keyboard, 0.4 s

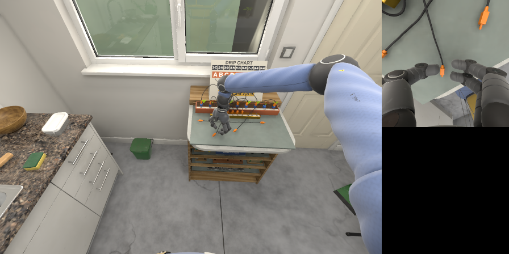R 181 820 739, -1 100 0, 72 1 -69, 21, tips 0 -23 159, 15 21 160, -15 21 160. Base. Camera 1712, 0 73 68, 100 0 0

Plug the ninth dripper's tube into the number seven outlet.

> d66 r45 w19 e1
